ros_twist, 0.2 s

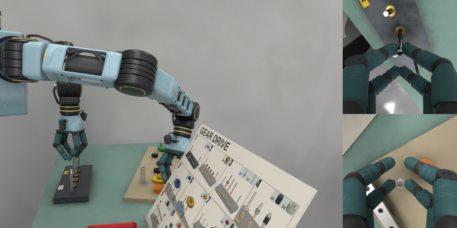R 436 -394 67, -36 -10 -93, -25 97 0, 11, tips 19 -14 131, 19 13 131, -19 15 131, -19 -14 131. L 228 -139 122, 0 1 -100, 53 -85 -1, 2, tips 19 9 130, 19 -9 130, -19 -6 129, -19 5 129. Base. Camera -170 -998 424, 69 70 -17, 72 -70 3

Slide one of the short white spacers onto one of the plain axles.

right_twist: {linear: {x: -0.035, y: 0.060, z: 0.195}, angular: {x: 0.01, y: 0.02, z: 0.99}}
right_gripper: {position: 0.012}
right_thumb: {thumb_x: 0.000, thumb_y: 0.000, thumb_z: 0.000}
right_index: {index_x: 0.000, index_y: 0.000, index_z: 0.000}
right_middle: {middle_x: 0.000, middle_y: 0.000, middle_z: 0.000}
right_ring: {ring_x: 0.000, ring_y: 0.000, ring_z: 0.000}
left_twist: {linear: {x: -0.002, y: 0.000, z: -0.007}, angular: {x: 0.00, y: 0.00, z: 0.00}}
left_gripper: {position: 0.000}
left_thumb: {thumb_x: 0.000, thumb_y: 0.000, thumb_z: 0.000}
left_index: {index_x: 0.000, index_y: 0.000, index_z: 0.000}
left_middle: {middle_x: 0.000, middle_y: 0.000, middle_z: 0.000}
left_ring: {ring_x: 0.000, ring_y: 0.000, ring_z: 0.000}
cmd_vel: {linear: {x: 0.000, y: 0.000}, angular: {z: 0.00}}
